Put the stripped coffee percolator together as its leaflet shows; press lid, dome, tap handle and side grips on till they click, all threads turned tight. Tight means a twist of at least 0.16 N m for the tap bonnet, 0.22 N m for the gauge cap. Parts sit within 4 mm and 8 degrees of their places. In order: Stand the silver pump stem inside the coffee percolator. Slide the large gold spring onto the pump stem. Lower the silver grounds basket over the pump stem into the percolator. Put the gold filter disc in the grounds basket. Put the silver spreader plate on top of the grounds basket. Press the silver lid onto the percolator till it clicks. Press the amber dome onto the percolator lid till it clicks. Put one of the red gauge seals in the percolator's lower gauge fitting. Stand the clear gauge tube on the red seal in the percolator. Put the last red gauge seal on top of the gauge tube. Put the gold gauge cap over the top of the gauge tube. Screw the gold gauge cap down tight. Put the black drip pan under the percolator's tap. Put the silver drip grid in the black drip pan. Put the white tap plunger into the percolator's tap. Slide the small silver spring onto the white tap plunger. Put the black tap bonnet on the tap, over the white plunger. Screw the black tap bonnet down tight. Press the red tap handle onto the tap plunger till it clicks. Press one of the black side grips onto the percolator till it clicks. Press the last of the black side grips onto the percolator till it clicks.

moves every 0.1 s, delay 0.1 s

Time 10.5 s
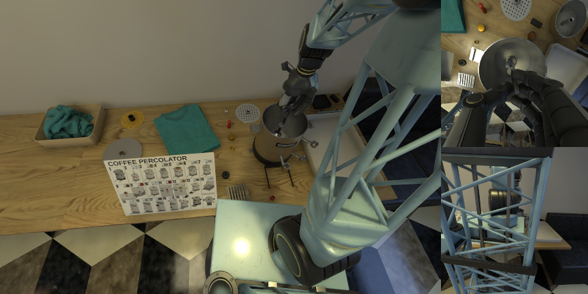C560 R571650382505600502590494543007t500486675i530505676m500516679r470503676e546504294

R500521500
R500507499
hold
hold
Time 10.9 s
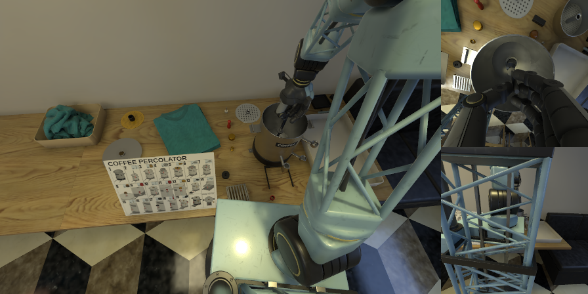C560 R571657382505600503590494543007t500486675i530505676m500516679r470503676e544507301

R499506501501501499500
R499513502502501498500
R499515502
R499512501502500499500
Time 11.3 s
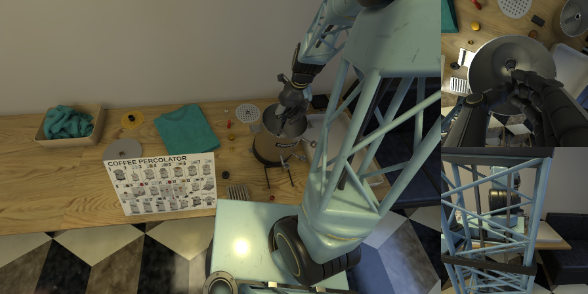C560 R570661382507600504590492542007t500486675i530505676m500516679r470503676e544507303

R500510500
R500509499
R500509500t500504499m500491497
R500509500
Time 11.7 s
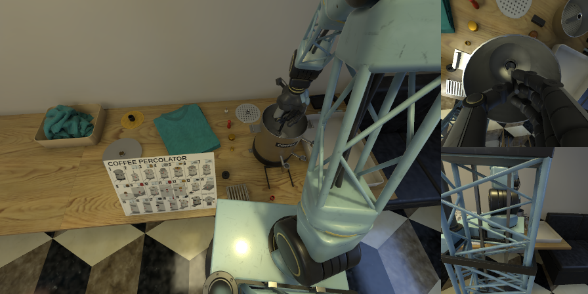C560 R570665382508600506590491542007t500486675i530505676m500516679r470503676e543508306

R500508500
R500508500t500504499m500493498
Rt500501499m500498499
Rt500500499m500501500
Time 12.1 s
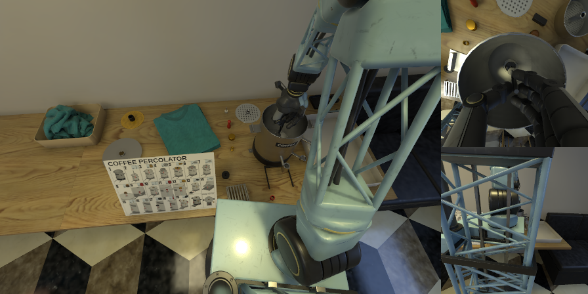C560 R570669382508600505590491542007t500486676i530505676m500516679r470503676e542510309

Rt500499500i500501500r500501500
Rt500499500i500502500m500501500r500502500
Rt500499500
R500500500t500496500i500504500m500503499r500504500
